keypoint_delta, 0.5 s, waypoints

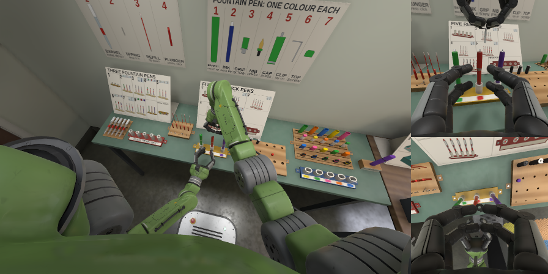R 53 650 435, 1 100 1, 94 -1 -33, 7, tips 18 -11 131, 18 12 131, -18 9 129, -18 -8 129. L 10 739 354, 36 2 93, 93 0 -36, 25, tips 18 20 147, 18 -21 146, -18 -20 146, -18 21 147. Base. Camera 838, 0 86 52, 100 0 0

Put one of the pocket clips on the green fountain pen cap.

R411527490510501499491501495t500503498i500496498m500500501r500501499 L499500501498501501507501498t500500500i500500500m500500500r500500500 B500500500
